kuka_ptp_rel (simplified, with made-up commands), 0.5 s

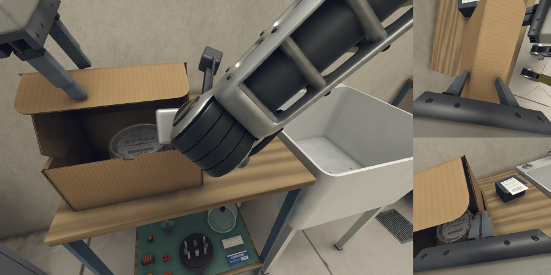R joints 144 8 -127 132 -126 67 135, 443 -33 179, 89 4 -45, 3 -100 -4, 2. L joints 127 43 -91 103 -71 87 -25, 440 135 278, 35 -18 -92, -94 -7 -34, 62. Torso joints 338. Base. Camera 125 -14 375, 78 -13 -61, -17 -99 0

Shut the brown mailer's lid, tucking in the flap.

R: PTP_REL {A1 -0.01, A2 -0.05, A3 0.04, A4 0.11, A5 -0.16, A6 0.21, A7 0.19}
R: GRIP(0.0)
L: PTP_REL {A1 -3.19, A2 -0.13, A3 -1.43, A4 -0.92, A5 -2.96, A6 -2.69, A7 -1.50}
L: GRIP(62.2)
